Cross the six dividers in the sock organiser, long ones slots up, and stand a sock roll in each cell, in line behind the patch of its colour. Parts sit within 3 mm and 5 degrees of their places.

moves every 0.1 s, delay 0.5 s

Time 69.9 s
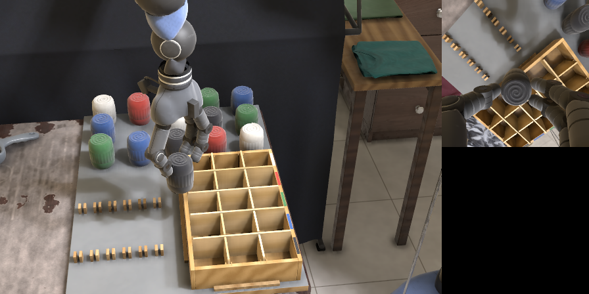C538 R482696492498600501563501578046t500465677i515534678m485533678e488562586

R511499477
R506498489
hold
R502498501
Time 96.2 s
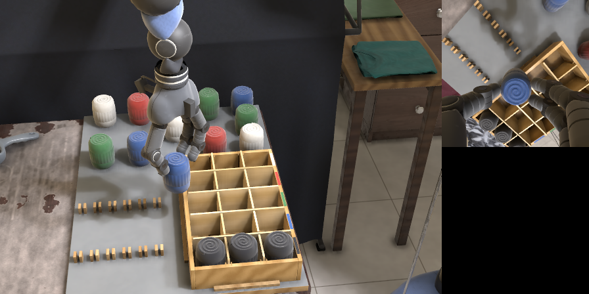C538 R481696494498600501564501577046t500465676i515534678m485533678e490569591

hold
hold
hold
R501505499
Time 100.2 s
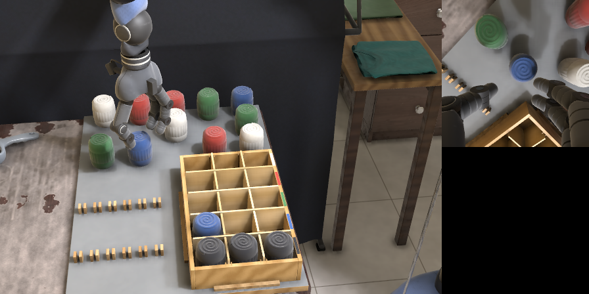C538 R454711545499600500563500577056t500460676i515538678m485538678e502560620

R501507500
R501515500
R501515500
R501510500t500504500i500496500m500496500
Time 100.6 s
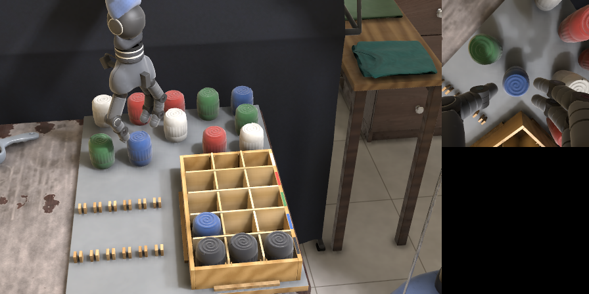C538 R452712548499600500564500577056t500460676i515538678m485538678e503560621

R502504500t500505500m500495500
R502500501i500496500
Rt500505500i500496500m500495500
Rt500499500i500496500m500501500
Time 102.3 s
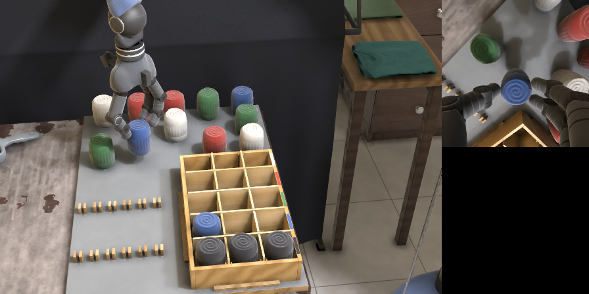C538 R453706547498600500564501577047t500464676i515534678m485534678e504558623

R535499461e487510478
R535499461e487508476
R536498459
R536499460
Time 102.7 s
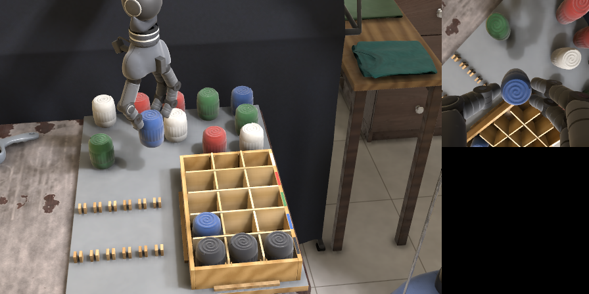C538 R465695533498600500564502577047t500465676i515534678m485534678e503558622

R536500461
R535499461
R535499460
R534499461e488511462
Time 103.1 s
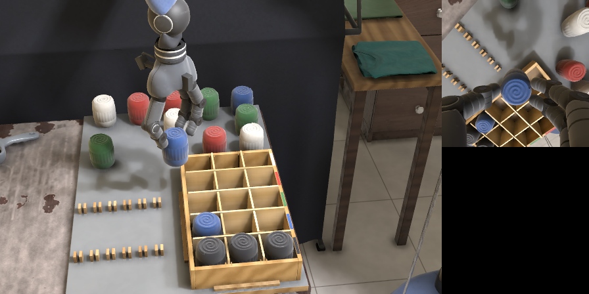C538 R479695515498600500564501577047t500465676i515534678m485534678e497562611

R534499463
R531499465
R524500474
R516499482m500497500
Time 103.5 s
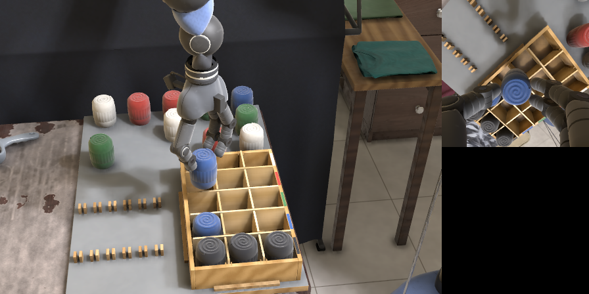C538 R494696497498600500564501577047t500465676i515534678m485534678e492568597

R509498492
R504498498
R502498500t500504499i500497499
hold
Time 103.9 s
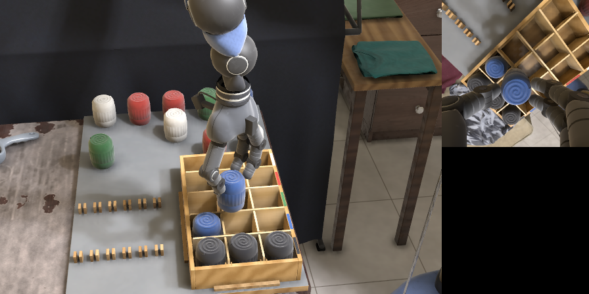C538 R507696482498600500564501577047t500465676i515534678m485534678e488573581

R501499500
R501505499
R502512498
R502520499
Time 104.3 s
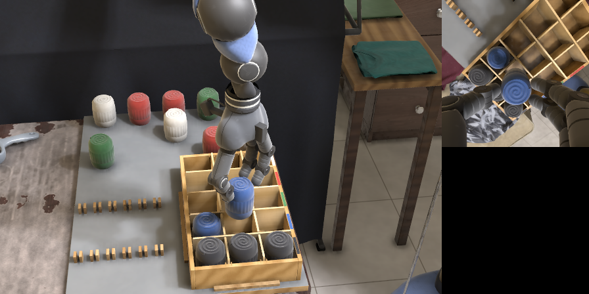C538 R509696480498600500564501577046t500465676i515534678m485534678e487574578

R501526500
R501529500
R501527501
R502519501
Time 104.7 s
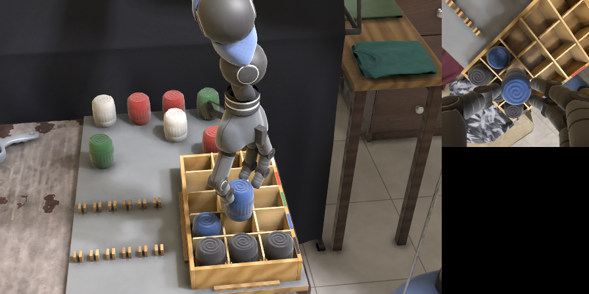C538 R509699479499600500564501577046t500465676i515533678m485533678e487575577

R502511500t500503500i500498500e500502499
R502505500t500501500i500499500m500499500
Rt500499500i500501500m500501500
Rt500498500i500502500m500502500
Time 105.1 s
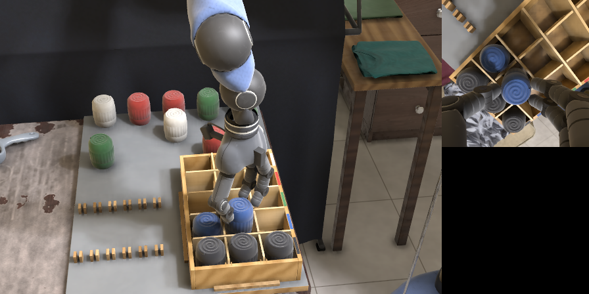C538 R509712479499600501564500577046t500465676i515533678m485533678e488581575

Rt500496500i500504500m500504500
Rm500505500
Rt500497500i500503500
R501497500t500498500i500502500m500502500
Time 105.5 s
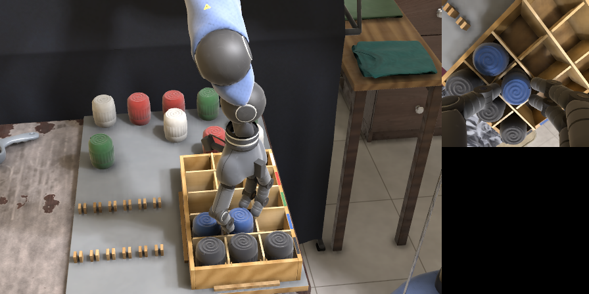C538 R509716479499600500564501577047t500465677i515534678m485534678e488582574

R501488501
R502479505
R502479520
R503483537
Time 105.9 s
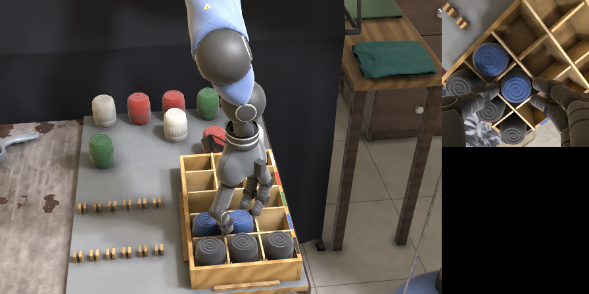C538 R509716479498600500564501577054t500461676i515537678m485538678e488582574

R503490548
R503497551
R503501551
R503501551
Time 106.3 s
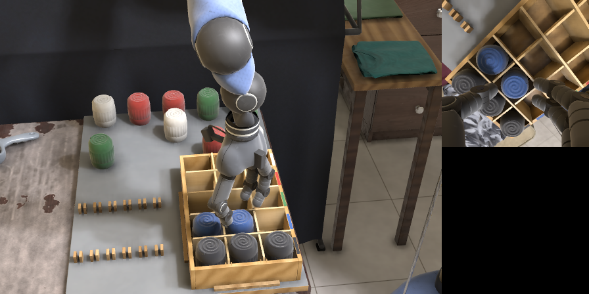C538 R509709483498600500564501577056t500460676i515538678m485539678e488578579

R503501551
R503501551
R503501552
R503500552
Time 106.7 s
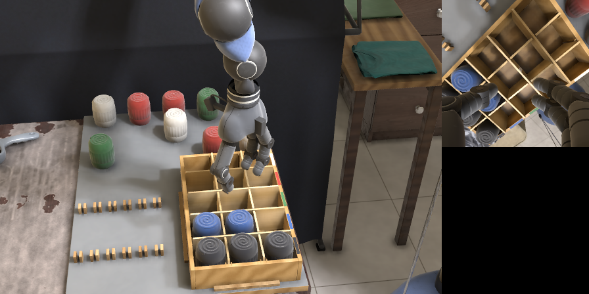C538 R510708505498600500564501577056t500460676i515538678m485539678e493572599

R503500551
R503501551
R503501551
R503501552e524476533
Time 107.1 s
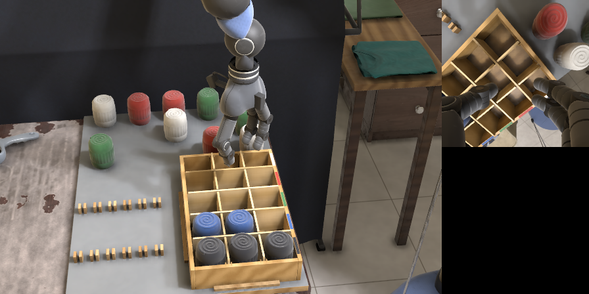C538 R511709528498600500563501577056t500460676i515538678m485539678e501563618

R503500551
R503500551
R503501552
R502501551
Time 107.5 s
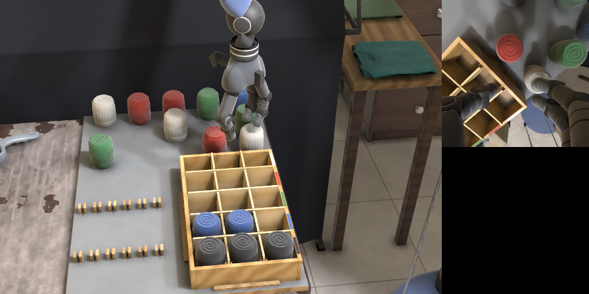C538 R512710551498600501563501577056t500460676i515538678m485539678e511552633

R502501549e522479520
R503500546
R503500535
R502500523
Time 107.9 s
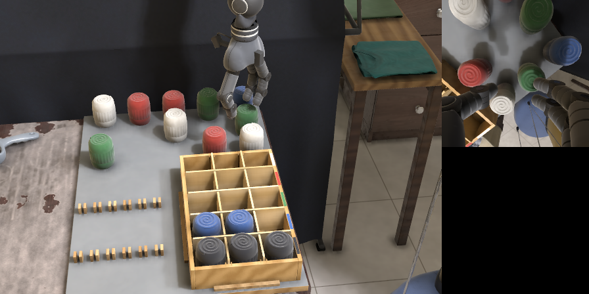C538 R512711574498600501563501577056t500460676i515538678m485539678e521541645

R500499511
hold
hold
hold
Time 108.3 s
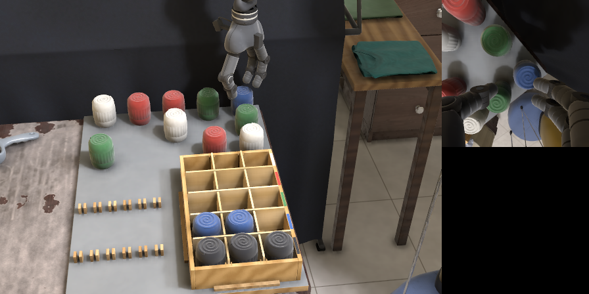C538 R513711594498600500563501577056t500460676i515538678m485539678e530533652

hold
R501507500
R501516500
R501516500
R500511500500500500500t500504500i500496500m500496500
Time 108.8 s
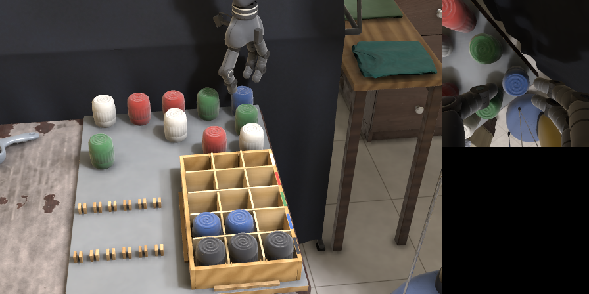C538 R513711597498600500563501577056t500460676i515538678m485539678e531531653

R501505499t500505500m500495500
R502501500i500496500m500495500
Rt500505500i500495500m500495500
Rt500502500i500499500m500499500
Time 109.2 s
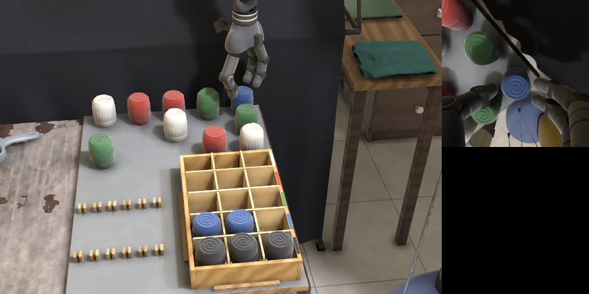C538 R513717597498600501563501577056t500460676i515538678m485539678e527535650

Rt500504499i500498500m500498499
hold
R500498499t500505499i500497499m500496499
R501494499
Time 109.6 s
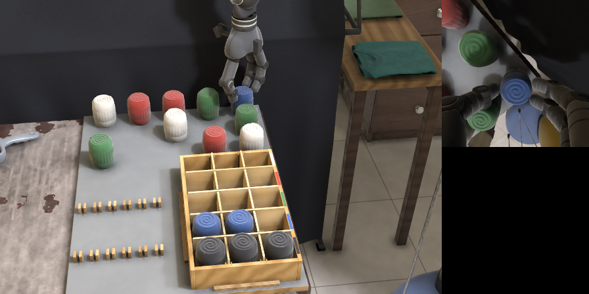C538 R513719597498600500563501577049t500463677i515535678m485535678e526536649

R501488500e507496506
R502477500e514490511
R502466498i500497500e518483513
R502457492e520481513
R503455482e517483511
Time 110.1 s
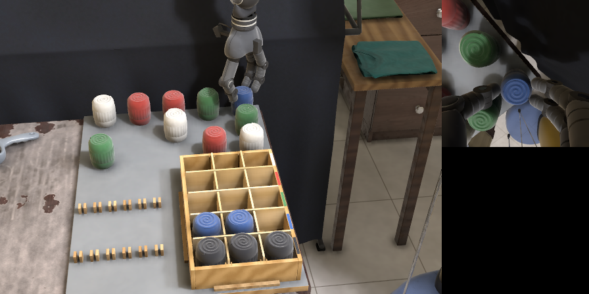C538 R513718597498600500563501577047t500465677i515534678m485534678e527535650

R504465468e503496501
R505479455e488510493
R506491447
R506498445
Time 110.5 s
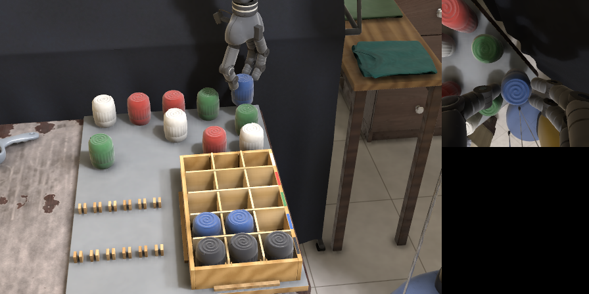C538 R513704596498600500563501577047t500465677i515534678m485534678e535528656

R506501445
R507500445
R507500446
R507500446
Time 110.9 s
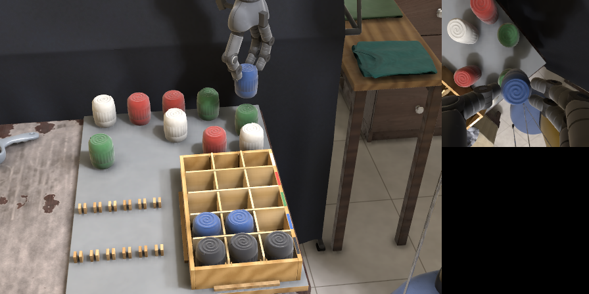C538 R515694578498600500563501577046t500465677i515534678m485534678e532530654

R508500446
R508500446
R507500447
R507500447
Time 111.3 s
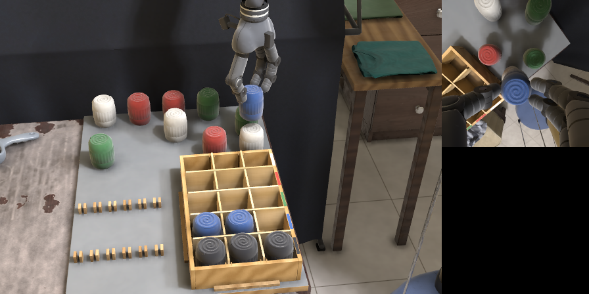C538 R517695554498600500564501577046t500465677i515534678m485534678e517543641

R507500446
R507500446e478527451
R507499447e480522450
R507499447
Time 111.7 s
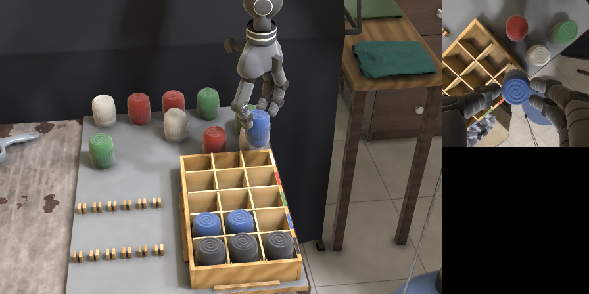C538 R520695530499600500564501577046t500465677i515534678m485534678e504558623

R507500449
R507500453
R506499463
R505499475
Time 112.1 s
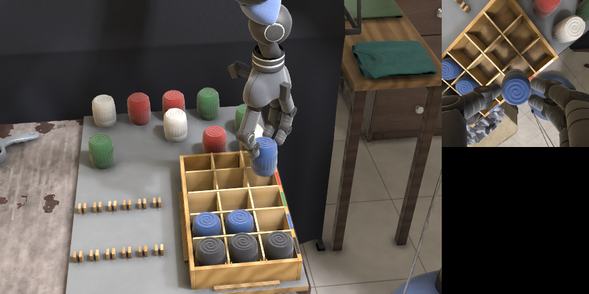C538 R522696505499600500564501577046t500465677i515533678m485534678e494571601

R503498488
hold
hold
hold
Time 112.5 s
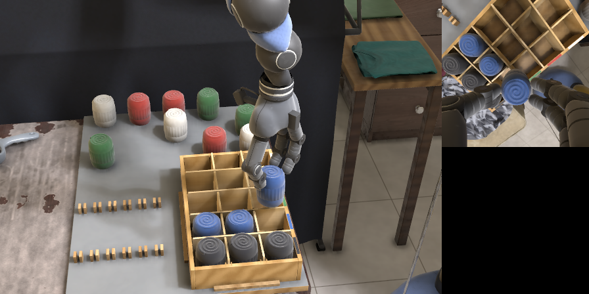C538 R524696485499600500564500577046t500465677i515533678m485534678e488579580

R501506500
R501513499500499500500
R501521499
R501526500
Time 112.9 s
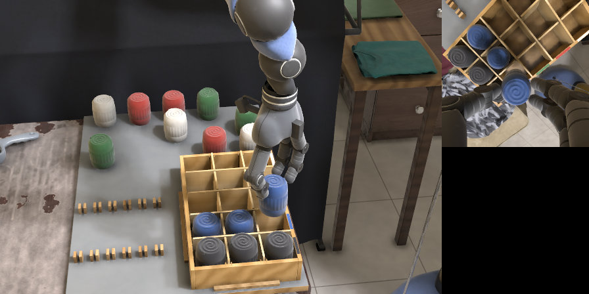C538 R525696482499600500564501577046t500465677i515533678m485534678e488580577

R502529501
R502527500e502509497
R501520500
R501511500
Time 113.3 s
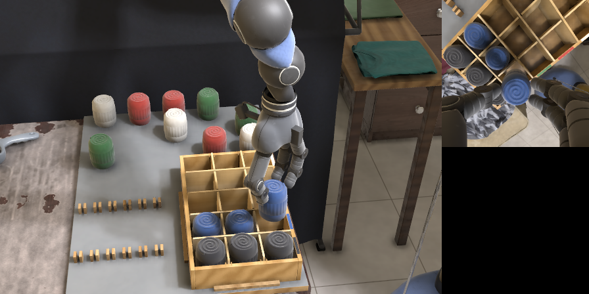C538 R525702481499600500563500578046t500465677i515533678m485534678e488583576

R502504500t500501500i500499500m500499500
R502500500t500499500i500501500m500501500
R501499500t500498500i500502500m500502500
Rt500496500i500504500m500504500
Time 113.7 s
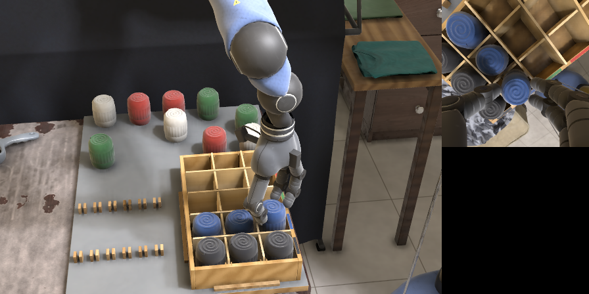C538 R525714482499600501563500578046t500465677i515533678m485534678e489587574

Rt500495500i500505500m500504500
hold
R502497501t500498500m500502500
R501489501
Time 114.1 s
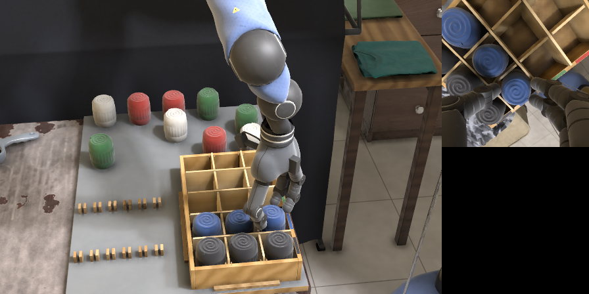C538 R525716482499600500563501578048t500464677i515534678m485535678e489588574

R498480502
R486478510
R473481520
R464489526
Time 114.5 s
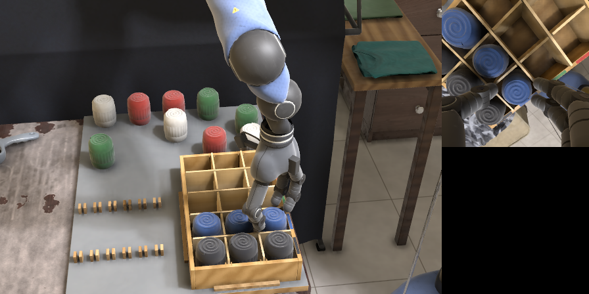C538 R525716482499600500563501578056t500460677i515539678m485538678e489588574

R460497528
R459501528
R459501527
R459500527
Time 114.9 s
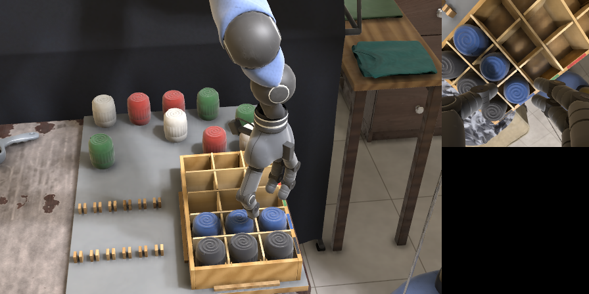C538 R518708486499600500563501578057t500460677i515539678m485539678e489582582

R460500528e506484523
R460500529
R459500528
R459501529
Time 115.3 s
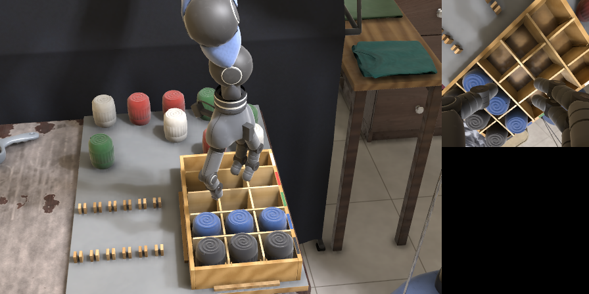C538 R500708499499600500563500578057t500460677i515539678m485539678e492575596

R460501528500501501500
R460500528
R459500528
R459501529
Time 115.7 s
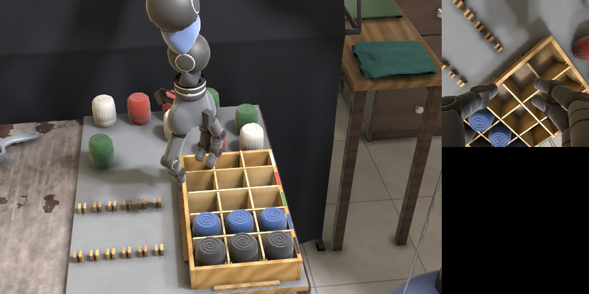C538 R481709511499600500563500578057t500460677i515539678m485539678e495569605

R460501528
R460500528
R460500528
R461500527
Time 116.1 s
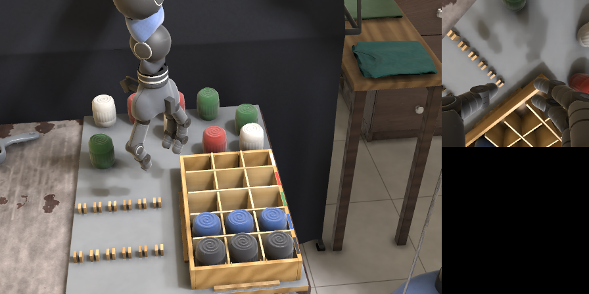C538 R462710524499600500563500577057t500460677i515539678m485539678e497566610

R464500525
R473499519
R483499512e497501493
R493499506
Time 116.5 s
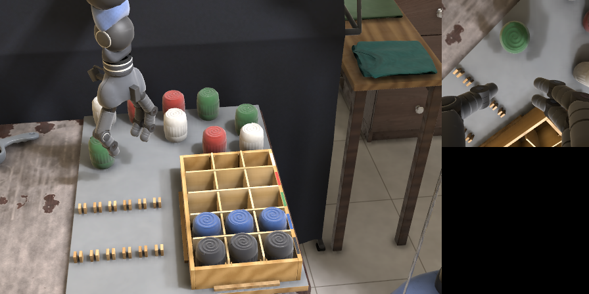C538 R444711537499600500563500577057t500460677i515539678m485539678e498566612

hold
R502498500
hold
hold
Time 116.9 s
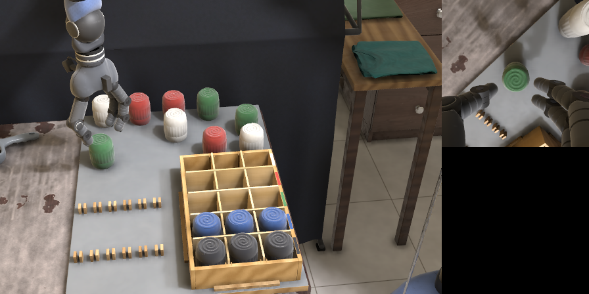C538 R431712546499600500563500577057t500460677i515539678m485539678e498566611

hold
R502506500
R502514499
R501515499
R501510501t500504500i500496500m500496500
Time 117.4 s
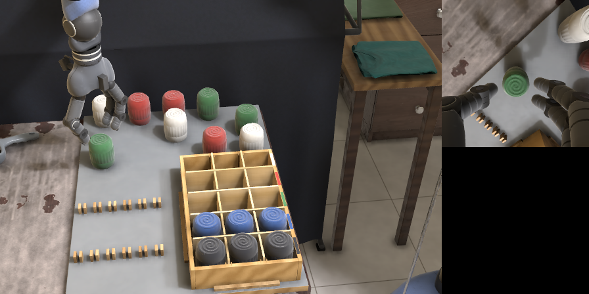C538 R430711546498600500563501577057t500460677i515539678m485539678e498566611

R502505501t500505500i500495500m500495500
Rt500505500i500495500m500495500
Rt500505500i500495500m500495500
Rt500501500i500499500m500499500
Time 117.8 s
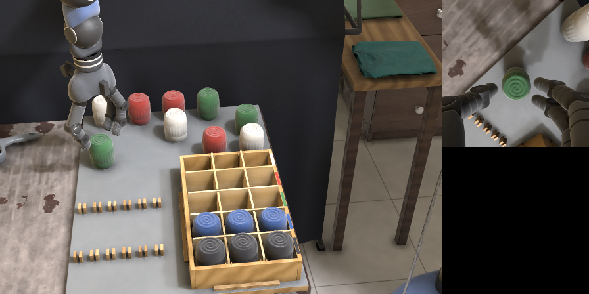C538 R430717546499600500563501577057t500460677i515539678m485539678e497568609

Rt500504499i500498499m500498499
Ri500498499m500498499
Rt500505498i500496499m500496499
R501494500t500505499
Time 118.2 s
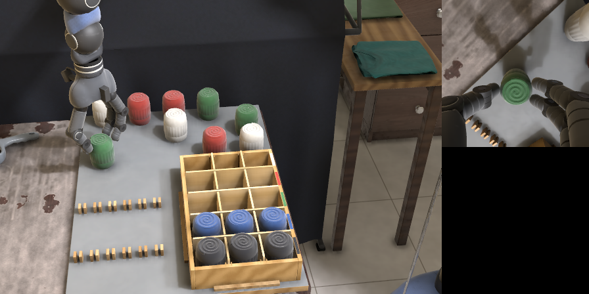C538 R430718546498600500563501577048t500464677i515535678m485535678e497569608

R502488500
R503478500
R505469498
R512464491
R523464482
R531471475
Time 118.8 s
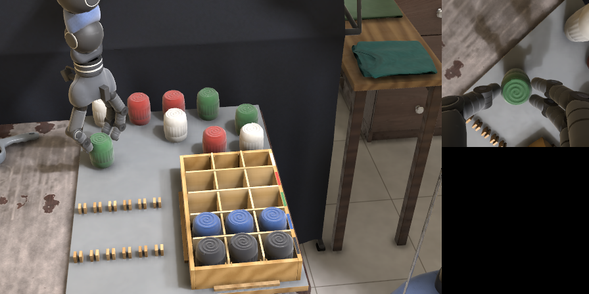C538 R430717546498600500563501577047t500465676i515534678m485534678e497568609

R537481470
R540489468
R541494467
R541498467
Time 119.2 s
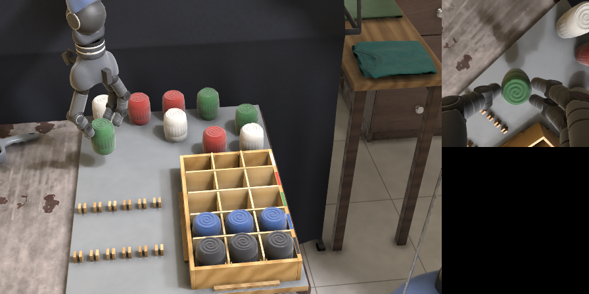C538 R435702542498600500563501577046t500465676i515534678m485534678e499562615

R541499467
R541500467
R541500467e492509481
R541500467e491508478
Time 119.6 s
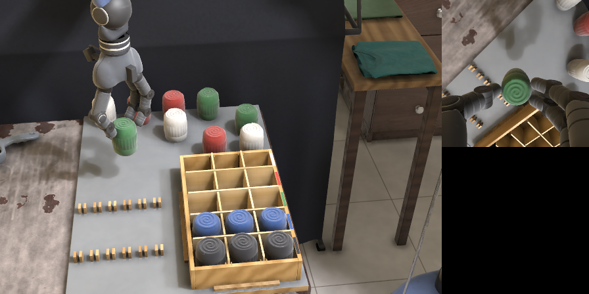C538 R452697528498600500564501577046t500466676i515534678m485534678e499562614

R540500468
R539501469
R536500472
R528499478
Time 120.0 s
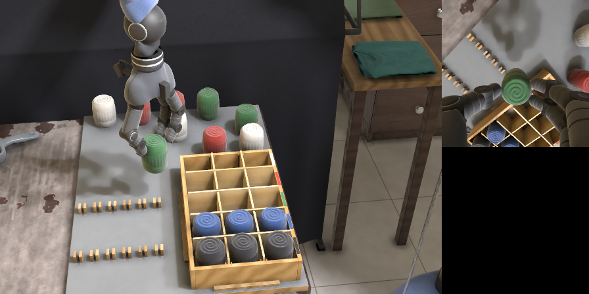C538 R469698513498600500564501577046t500466676i515534678m485534678e496566608

R520499485
R510499493
hold
hold
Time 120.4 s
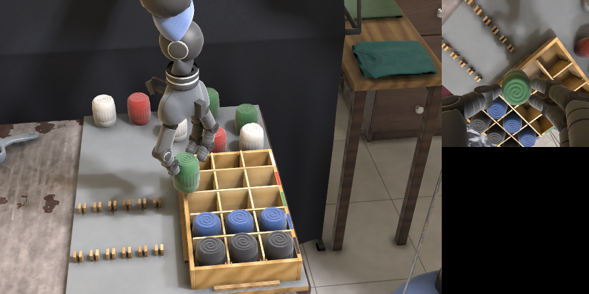C538 R486699499498600500564501577045t500466676i515534678m485534678e492571598

R501505499
R501512498
R501518499500499500500
R501522500
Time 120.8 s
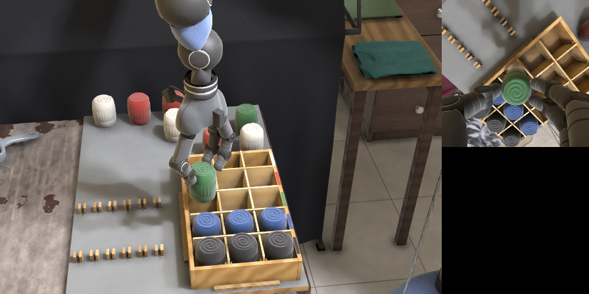C538 R491699495498600500564501577045t500466676i515534678m485533678e491572595

R502523501
R502521500
R501516500e499503496
R501510500t500503500m500498500e499501497
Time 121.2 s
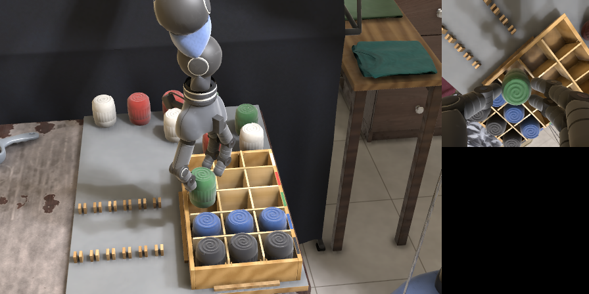C538 R490704494499600500563500578045t500466676i515534678m485533678e491575593

R501504500t500501500i500499500m500499500
R502501501t500499500i500501500m500501500
Rt500498500i500502500m500502500
Rt500496500i500504500m500504500
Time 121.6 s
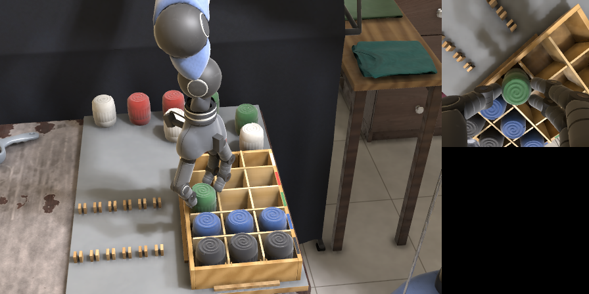C538 R491714494499600501563500578045t500466676i515533678m485533678e491578590

Rt500495500i500504500m500504500
hold
Ri500502500m500502500
hold
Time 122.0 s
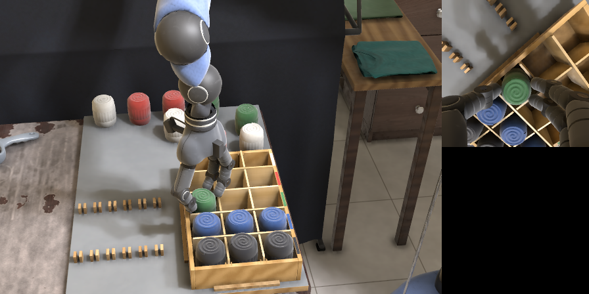C538 R490716494499600500563501578047t500465677i515534678m485534678e491579590

R501498501
R501498502500501500500t500504500i500496500m500496500
Rt500505500i500495500m500495500
R501499501t500505500
Rt500505500i500495500m500495500
